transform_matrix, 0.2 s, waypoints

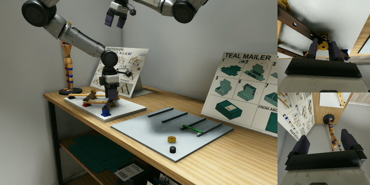R 494 237 396, 15 35 -93, -85 53 6, 94. L 269 247 67, 0 -1 -100, -91 -41 0, 35. Camera -702 147 336, 97 -3 -25, -3 -100 -1
right matrix: -0.512 -0.846 0.146 0.494 -0.775 0.529 0.345 0.237 -0.369 0.064 -0.927 0.396; gripper: 0.094
left matrix: 0.405 -0.914 -0.001 0.269 -0.914 -0.405 -0.008 0.247 0.007 0.004 -1.000 0.067; gripper: 0.035

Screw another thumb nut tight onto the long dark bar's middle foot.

left matrix: 0.521 -0.854 0.000 0.270 -0.854 -0.521 -0.008 0.247 0.007 0.004 -1.000 0.067
